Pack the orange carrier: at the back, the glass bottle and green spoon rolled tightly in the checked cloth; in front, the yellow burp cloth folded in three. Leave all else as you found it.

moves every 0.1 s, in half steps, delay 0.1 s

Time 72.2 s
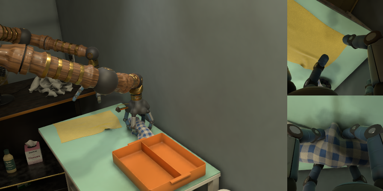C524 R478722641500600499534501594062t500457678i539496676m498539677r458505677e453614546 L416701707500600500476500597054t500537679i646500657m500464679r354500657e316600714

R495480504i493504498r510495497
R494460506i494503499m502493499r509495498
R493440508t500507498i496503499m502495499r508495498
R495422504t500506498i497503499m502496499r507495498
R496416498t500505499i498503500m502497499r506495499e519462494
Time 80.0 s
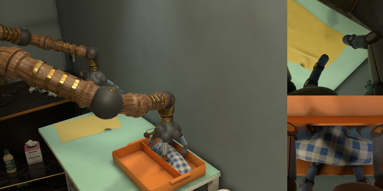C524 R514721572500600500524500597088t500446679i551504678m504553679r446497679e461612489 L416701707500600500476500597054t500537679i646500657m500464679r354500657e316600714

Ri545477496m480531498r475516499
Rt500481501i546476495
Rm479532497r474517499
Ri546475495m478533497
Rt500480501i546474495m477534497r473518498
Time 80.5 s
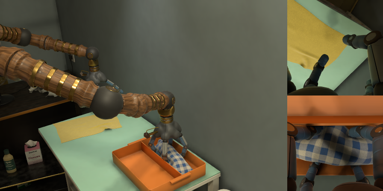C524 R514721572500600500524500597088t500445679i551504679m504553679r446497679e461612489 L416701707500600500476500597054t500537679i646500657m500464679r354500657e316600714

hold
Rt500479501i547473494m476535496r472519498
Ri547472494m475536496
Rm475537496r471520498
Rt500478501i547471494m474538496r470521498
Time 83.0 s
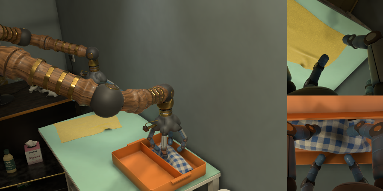C524 R513712572501600500523500597082t500446677i546499676m498548676r451501676e462608486 L417701707500600500476500597054t500537679i646500657m500464679r354500657e316600714

Rr489500503
hold
R498468499500496500500
R497426501500490500500r499500500e515460492
R482412516500486500500e518452496
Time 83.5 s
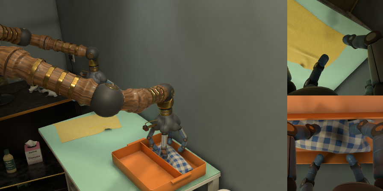C524 R513710572500600500522500598093t500444679i556500679m500556679r444500679e462607485 L416701707500600500476500597054t500537679i646500657m500464679r354500657e316600714

R459428537499486502500e514466512
R442456560499486502500e511486534
R434482571499486502500e508500548
R428500574502486501500e507506554
R428504574502486501500
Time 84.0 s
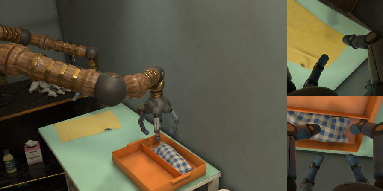C524 R503694584501600500509500600093t500444679i556500679m500556679r443500679e466599488 L416701707500600500476500597054t500537679i646500657m500464679r354500657e316600714

R430502571500486500500
R428502570500486500500
R428504570500486500500e500508566
R429504573502488501500e500504571
R430502574502486501500
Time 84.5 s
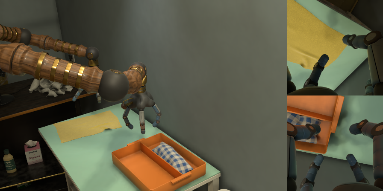C524 R483695604501600500496500600093t500444679i556500679m500556679r443500679e467602503 L416701707500600500476500597054t500537679i646500657m500464679r354500657e316600714

R430502571500486500500
R430502571500486500500e491508575
R430504571502486501500e488506576
R430502571502486501500e485506578
R431502569500488500500e481506576
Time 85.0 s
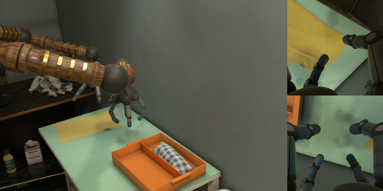C524 R464697624500600500483500599093t500444679i556500679m500556679r443500679e465603522 L416701707500600500476500597054t500537679i646500657m500464679r354500657e316600714

R452502547500492500500
R479500518503496499500
hold
R501498494502500501500
R500498496
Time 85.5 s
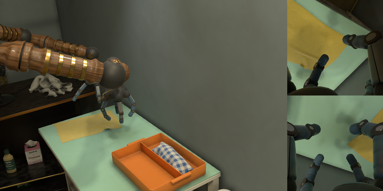C524 R454697635501600500477500597093t500444679i556500679m500556679r443500679e462604533 L416701707500600500476501597054t500537679i646500657m500464679r354500657e316600714

Ri501500500
Rt500495501i508500502m500505501r492500502
Rt500482504i532500503m500519504r468500503
Rt500466503i565500493m500532503r435500493
Rt500459499i575500478m500543499r426500478
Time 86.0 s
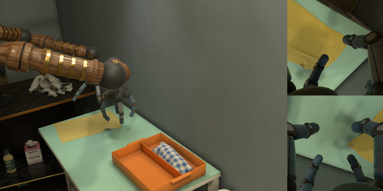C524 R454697635500600500477500597108t500436681i568500682m500563681r432500682e462604533 L416701707500600500476501597054t500537679i646500657m500464679r354500657e316600714

Rt500469497i547500481m500530497r453500482
Ri521500488m500520496r480500488
Rt500493498i510500493m500509498r489500492
Rt500496499i508500494r492500493
Rt500496499
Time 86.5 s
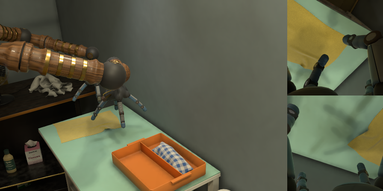C524 R454697635500600500477500597196t500393680i641500662m500608679r360500662e462604533 L416701707500600500476500597054t500537679i646500657m500464679r354500657e316600714

Rt500502500i502500498m500499500
R498500504t500511500m500493500 L501500498500502500500
R492504514500498500500t500512500m500488500 L504502497
R489508519500496500500t500510499m500489499 L505504498500502500500
R489508519t500507499m500490499 L507504499502502501500
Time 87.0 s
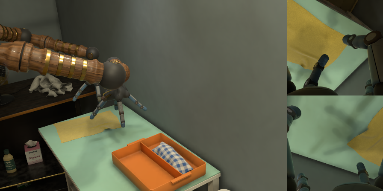C524 R454698637500600500476500597183t500400679i645500658m500602680r359500662e462604535 L417701707500600499477501597054t500537679i646500657m500464679r354500657e316600714

R489508519501496498500t500505500m500489500 L507504499502504501500
R489508519t500505500m500488500 L506504497
R488508518500498500500t500506500m500488500 L506502497501502498500
R488506518500496500500t500508500m500488500 L505502498501502498500
R489506519t500508500m500488500e489500528 L505504498500502500500
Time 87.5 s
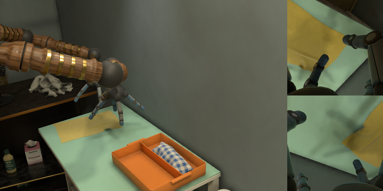C524 R451701643500600500473500596154t500410679i646500658m500584679r359500662e459606541 L419703707500600500480500598054t500537679i646500657m500464679r354500657e319601713

R489508519502498501500t500508500m500488500e489500528 L505504498500502500500
R490508518502498501500t500508500m500488500 L507504499500504500500
R489508519501496498500t500508500m500488500 L508504498
R489506519501496498500t500508500m500488500 L506504497501502498500
R489506519t500508500m500488500 L505502498501502498500
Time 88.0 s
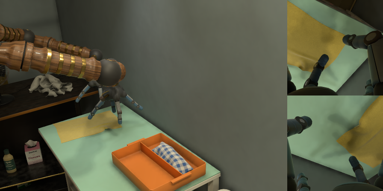C524 R448703649500600500470500595122t500424679i646500658m500565679r359500662e456606548 L421705707500600500482500598054t500537679i646500657m500464679r354500657e321602713

R489508519500498500500t500511500m500488500 L505502498500502500500
R489508519500496500500t500512500m500488500 L506504497500504500500
R489506519t500512500m500488500 L508504498
R489506519503498499500t500512500m500488500 L507504499
R489506519t500512500m500494500 L505504498
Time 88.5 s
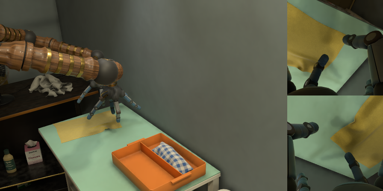C524 R446706655500600500468500595087t500440679i646500658m500547679r359500662e453607554 L423707708500600500485500599054t500537679i646500657m500464679r354500657e323603712

R490508518t500512500m500495500 L505504498
R489508519t500512500m500496500 L506504497
R489508519t500502500m500498500e481500531 L506504497
R492504514t500503499i498500502m500492498r496500497e486496526
Rt500504500i501500500m500499500r495500495 L501498498
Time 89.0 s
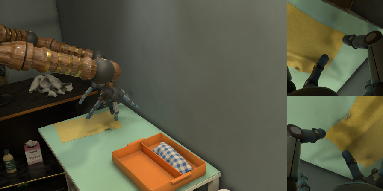C524 R443708661500600500467500594061t500458679i646500658m500538679r359500662e449608560 L425709708500600500485500599054t500537679i646500657m500464679r354500657e325604711

R497498496500498500500
Rt500504501
Rt500502500
hold
hold
R503540495 L499540497
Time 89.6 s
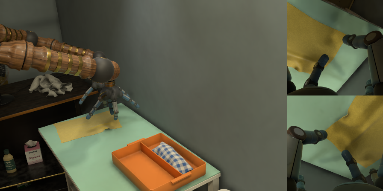C524 R443709662500600500466500594054t500463679i645500658m500537679r354500657e448607562 L425709708500600500485500599054t500537679i646500657m500464679r354500657e326604711

R506578494 L499578497e527538476
R503572495 L499572497
R502542496t500503500m500497500 L501540498t500497500m500503500
R499522497t500505500m500495500 L497520496t500495500m500505500
R497512496t500505500m500495500 L497512496t500495500
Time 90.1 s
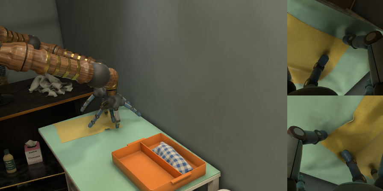C524 R444722662500600500466500594053t500464679i645500658m500536679r354500657e443614564 L425722708500600499485501599052t500536679i646500657m500464679r354500657e329610707

Rt500505500m500495500 Lt500495500m500505500
Rt500505500m500495500 Lt500495500m500501500
Rt500505500m500494500 Lt500495500
Rt500505500m500499499 Lt500494500
R500504496t500505500 L500502496t500494500
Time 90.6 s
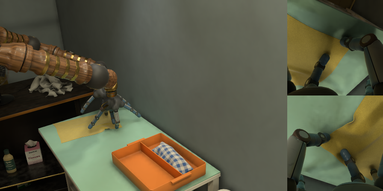C524 R443723662500600501466499594040t500472679i645500658m500532680r354500657e442615564 L425724708501600499485501599042t500528679i646500657m500467679r354500657e329611706

R499504497t500505500 L499504493t500494499
R497502501t500505500 L499504490t500493499
R496502503t500506500 L500504488500502500500t500494499
R497502505t500507499 L500502491t500495500
R494502506t500506497m500495498r500500501 L501502489t500495500
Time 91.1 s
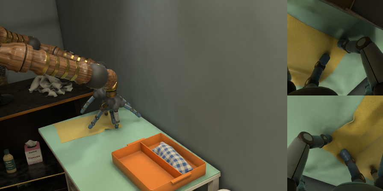C524 R444724662500600500466500594035t500478680i645500658m500532679r354500657e442615565 L425724707500600500485500599032t500520679i646500657m500468679r354500657e329611706

R495502504t500513493i498500502m500481492r503500503 L499502488t500494500
R496500503t500518488i494500505m500471485r508500506 L500504487t500493499
R497498501t500517488i490500508m500473484r508500506 L500504487t500493499
R497498501t500511493m500484490r508500506 L501504482t500492499
R498498504i492500506m500486492r508500506 Lt500493499
